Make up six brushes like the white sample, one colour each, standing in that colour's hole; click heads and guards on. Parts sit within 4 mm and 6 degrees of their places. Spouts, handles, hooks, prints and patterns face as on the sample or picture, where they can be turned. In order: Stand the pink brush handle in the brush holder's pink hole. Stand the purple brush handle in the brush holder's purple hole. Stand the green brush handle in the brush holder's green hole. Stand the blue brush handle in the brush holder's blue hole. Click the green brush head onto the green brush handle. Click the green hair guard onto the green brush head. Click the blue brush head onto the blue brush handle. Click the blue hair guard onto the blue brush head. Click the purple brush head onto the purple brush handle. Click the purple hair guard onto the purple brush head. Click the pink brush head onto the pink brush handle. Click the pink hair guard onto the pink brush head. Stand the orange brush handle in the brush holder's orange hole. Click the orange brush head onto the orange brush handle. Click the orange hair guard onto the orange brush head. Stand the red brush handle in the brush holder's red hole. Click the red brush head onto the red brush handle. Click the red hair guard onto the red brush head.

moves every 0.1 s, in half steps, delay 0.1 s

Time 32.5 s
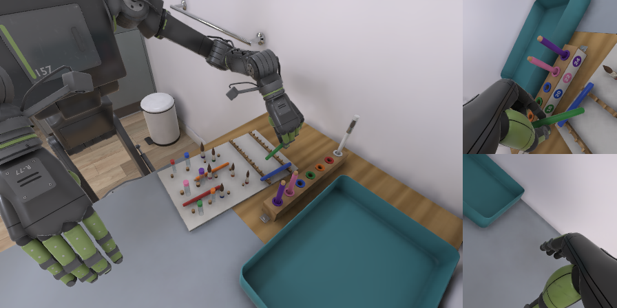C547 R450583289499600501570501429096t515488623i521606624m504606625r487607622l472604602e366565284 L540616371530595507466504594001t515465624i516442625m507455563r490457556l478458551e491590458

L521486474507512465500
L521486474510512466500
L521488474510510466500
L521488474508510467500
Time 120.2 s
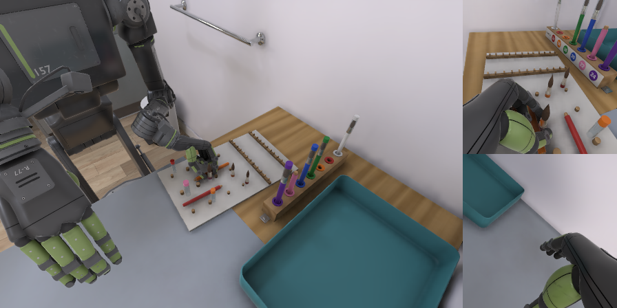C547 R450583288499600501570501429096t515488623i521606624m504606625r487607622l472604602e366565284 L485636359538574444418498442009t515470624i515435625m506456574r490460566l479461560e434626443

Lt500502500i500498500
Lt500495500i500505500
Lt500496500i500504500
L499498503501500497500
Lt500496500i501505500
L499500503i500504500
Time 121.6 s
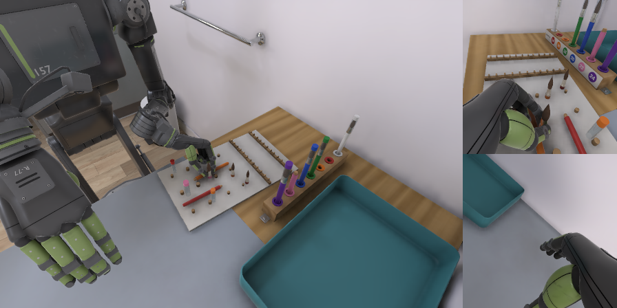C547 R450583288499600501570501429096t515488623i521606624m504606625r487607622l472604602e366565284 L485634359538574445418500442000t515464624i516442625m506456571r490460562l479460557e434626442

L542436486500498500500
L567440478500496500500m500500497r500499497l500499498e552492439
L581444474500496500500e561486439
L585450474500496500500m500500497r500499498l500499498e560482441
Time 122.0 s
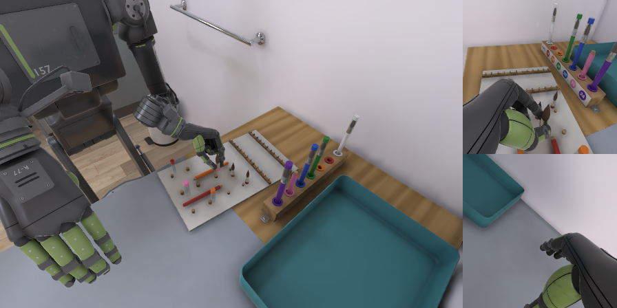C547 R450583289499600501570501429096t515488623i521606624m504606625r487607622l472604602e366565284 L491623357539574445419499442000t515464624i516442625m506456568r490460560l479460554e441625432

L584454472500496500500e557478443
L585456474499496498500m500500497r500499498l500499498e557474447
L587456473497496499500e556468450
L587458473500496500500e557462452
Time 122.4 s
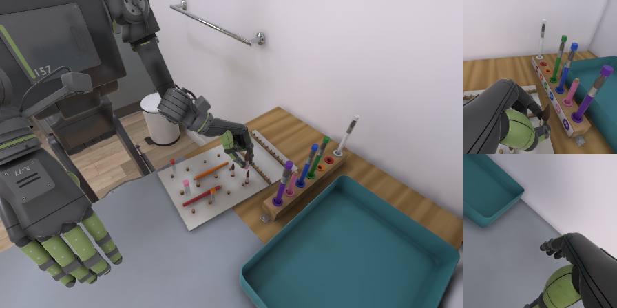C547 R450583288499600501570501429096t515488623i521606624m504606625r487607622l472604602e366565284 L510613350540574447420499439000t515464624i516442625m506456565r490459557l478459552e454620420

L587460473500496500500
L583464474499496498500e561456465
L569472477e567454487
L555482484500498500500e560458499
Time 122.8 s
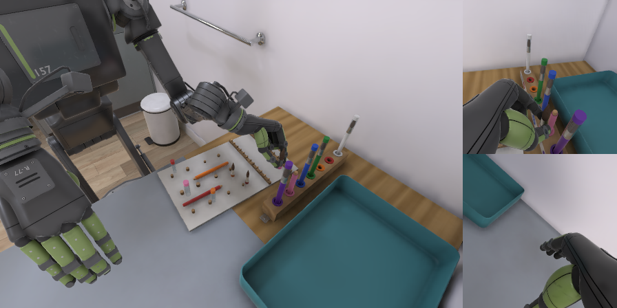C547 R450583288499600501570501429096t515488623i521606624m504606625r487607622l472604602e366565284 L530604343542574448422499437000t515464624i516442625m506456563r490458556l478458551e467611410

L530498494e533476504
L508510498e507496505
L498508501
hold
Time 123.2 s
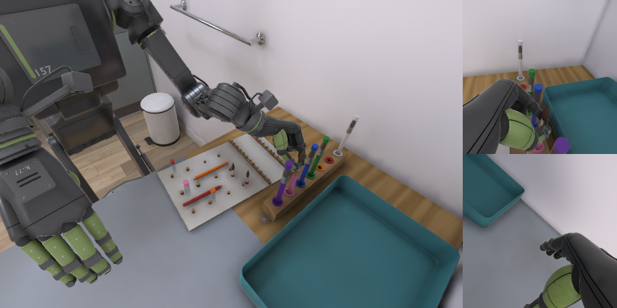C547 R450583289499600501570501429096t515488623i521606624m504606625r487607622l472604602e366565284 L540603340542574448423499436000t515464624i516442625m506456563r490458556l478458551e475606410

hold
hold
L499502503
L499506503
L499506503
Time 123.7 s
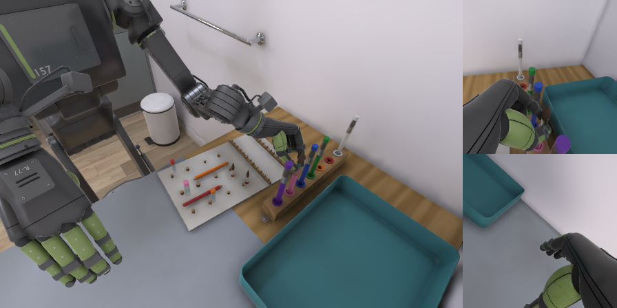C547 R450583288499600501570501429096t515488623i521606624m504606625r487607622l472604602e366565284 L540604340542574448423499436000t515464624i516442625m506456563r490458556l478458551e474606411

L499508503
L499508503
L498508501
hold
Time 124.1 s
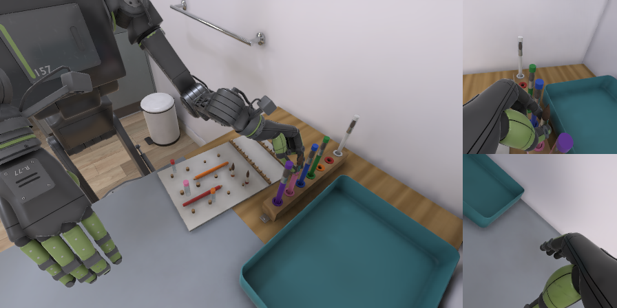C547 R450583289499600501570501429096t515488623i521606624m504606625r487607622l472604602e366565284 L540606340543574448423500436000t516464624i516442625m506456563r490458556l478458551e474607411

L498504501
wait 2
Lt501481493i503519492m500499501r499499501l501500501
L498506501t503470486i506529485
L498512501t504467483i507532482
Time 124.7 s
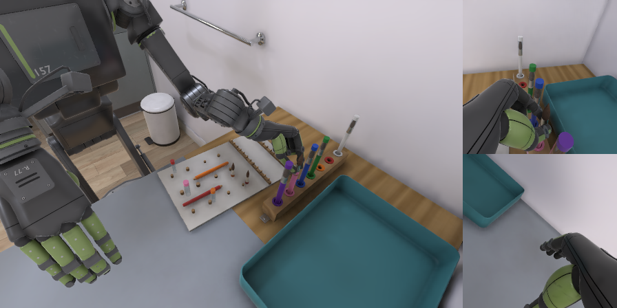C547 R450583288499600501570501429096t515488623i521606624m504606625r487607622l472604602e366565284 L540606340543574448423500436000t516464624i516443625m506455564r490458556l478458552e474607411

L498518501i507532482m500500499r500500499l500500499
L499524503t503468484
L498528501
L498532501t500469484
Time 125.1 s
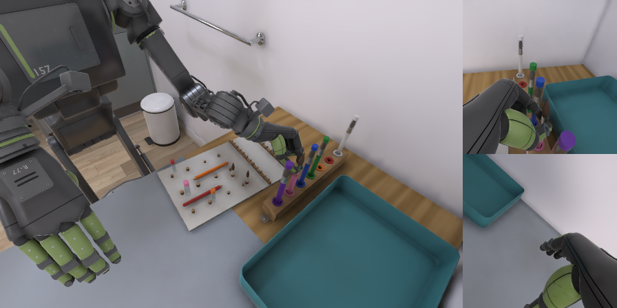C547 R449583289499600501570501429096t515488623i521606624m504606625r487607622l472604602e366565284 L540607340544573448423500436000t520462623i516443625m507455563r490458556l478458551e473608412

L499534498
L499534498t499469484r500499500
hold
hold
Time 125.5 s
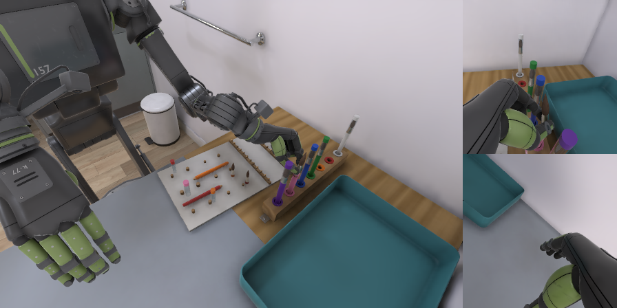C547 R449583289499600501570501429096t515488623i521606624m504606625r487607622l472604602e366565284 L540608340544572447423500436000t523461623i516443625m507455563r490457556l478458551e473608412

L498532501
L498534501
L498536501
L497540499
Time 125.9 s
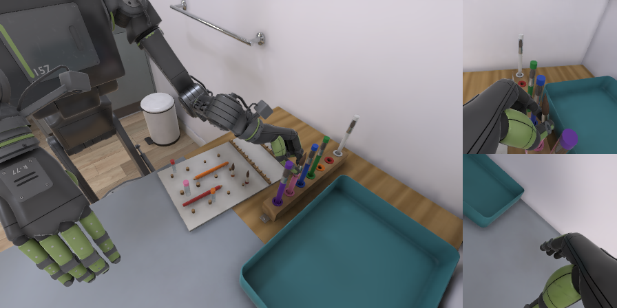C547 R449583289499600501570501429096t515488623i521606624m504606625r487607622l472604602e366565284 L540608340545572447423500436000t523461623i516443625m507455563r490457556l478458551e472608413

L497542499
L497544499
L499546498
hold
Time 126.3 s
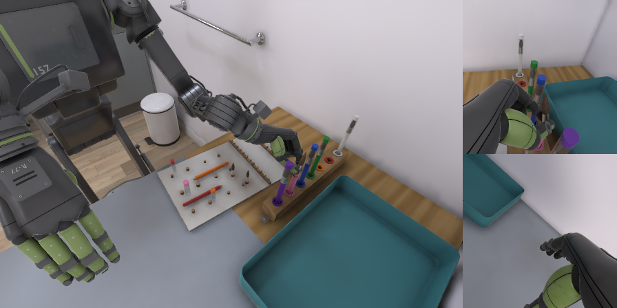C547 R449583289500600501570501429096t515488623i521606624m504606625r487607622l472604602e366565284 L540608340545571447423501436000t524461623i516443625m507455563r490457556l478458551e472609413

hold
L497536499t496472487i506530485
L497526499t494478491i504524489
L499516498t494482493i504521491
L499508498t494485494i503518492
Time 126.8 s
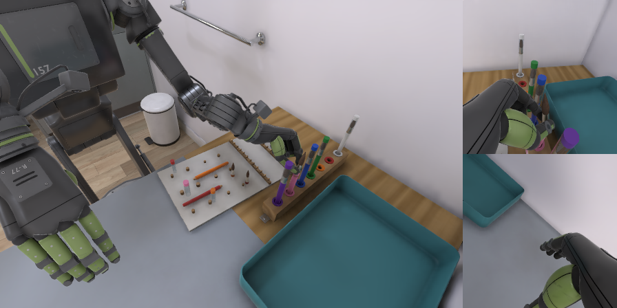C547 R449583289499600501570501429096t515488623i521606624m504606625r487607622l472604602e366565284 L540608340544572447423500436000t524461623i516443625m507455563r490457556l478458551e472609413

L498500501t494486495i503516494e507494496
L498492501t494488496i502514495e510492497
Lt495488496i502514495
Lt497489496i502513495
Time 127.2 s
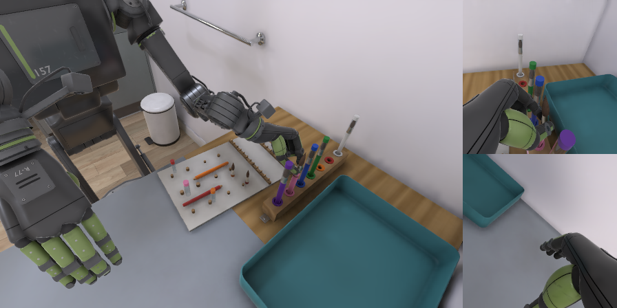C547 R450583288499600501570501429096t515488623i521606624m504606625r487607622l472604602e366565284 L540607340543574448423500436000t521463623i516442625m507455563r490457556l478458551e474607412

L497496504i502512496
Lt499489497
Li502511496
Lt500490497
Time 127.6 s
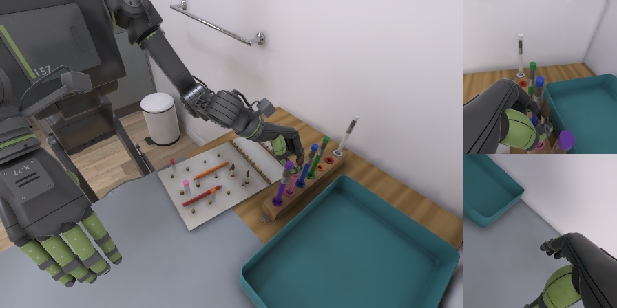C547 R450583289499600501570501429096t515488623i521606624m504606625r487607622l472604602e366565284 L540607340542574448423499436000t520463624i516442625m507455563r490457556l478458551e474607412

Lt500495498i501506498
Lt500500499i499500500
Lt500502500i500498500
Lt500504500i500496500
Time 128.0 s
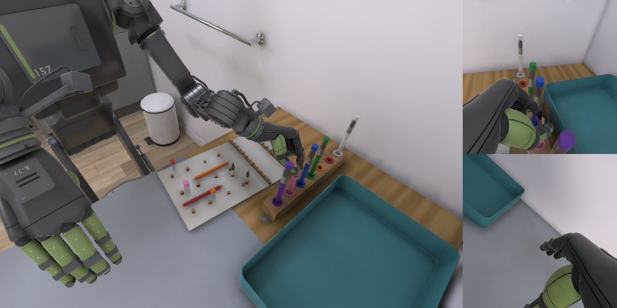C547 R450583288499600501570501429096t515488623i521606624m504606625r487607622l472604602e366565284 L540607340542574448423499436001t520464624i516441625m507455563r490457556l478458551e474607412

Lt498506500i499494499m500500502r500501502l500501501
Lt496506500i499495500m500503504r500500504l501503503
Lm500501507r500501505l500501504
Lm500500504r500501503l500501503
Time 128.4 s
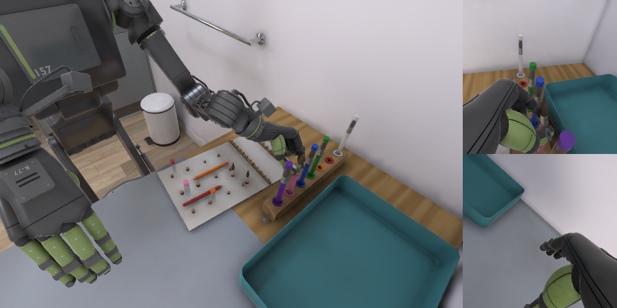C547 R450583289499600501570501429096t515488623i521606624m504606625r487607622l472604602e366565284 L540607340542574448423500436009t518470624i515436625m507456565r490458558l478460552e474607412

Lt498501500m500500503r500503504l500499504
Lm500500502
L500498500504498503500r500501504
L501496497512496510500m500500502r500500502l500500501
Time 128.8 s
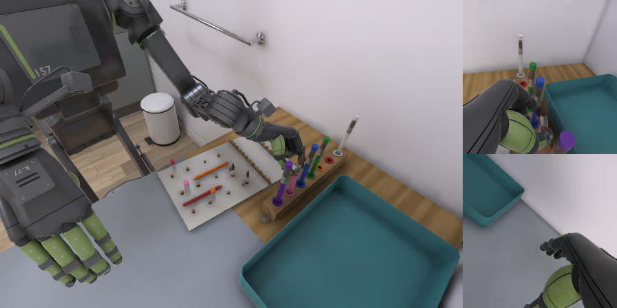C547 R450583289499600501570501429096t515488623i521606624m504606625r487607622l472604602e366565284 L540607340542574448423500436011t515472624i515434625m507457570r490460563l478460557e474607412

L501492497516494514500m500500502r500500502
L501492497516494514500m500500502r500500501l500501501
L500494500512496512500m499500502
hold
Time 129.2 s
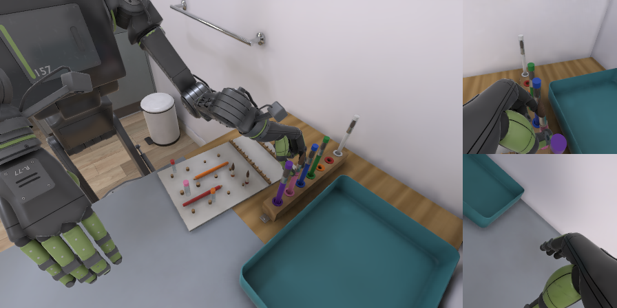C547 R450583288499600501570501429096t515488623i521606624m504606625r487607622l472604602e366565284 L540606340537583458426500433011t515472624i515434625m507457572r490460566l478460558e476603406

L499498503m500499502l501500501
hold
Lm500499501
hold
hold
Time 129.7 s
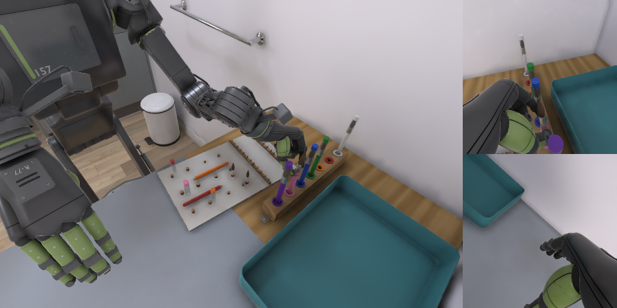C547 R450583289499600501570501429096t515488623i521606624m504606625r487607622l472604602e366565284 L540606340536585460426499433011t515472624i515434625m506456574r490460566l479460559e476601404

L501498502l500501500
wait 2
L499498503
hold
Lt500496501i501505500
L500496504
L501496506t500496500i501506500
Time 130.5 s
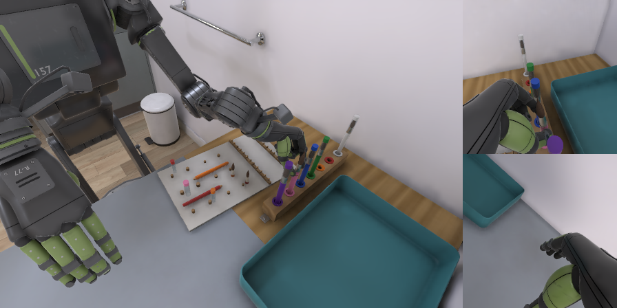C547 R450583288499600501570501429096t515488623i521606624m504606625r487607622l472604602e366565284 L541606340536585460426499433008t515470624i515437626m506456574r490460566l479461559e476601404

Lt500494500i500505500
Li500505500
Lt500499500
Lt500496498i501505498
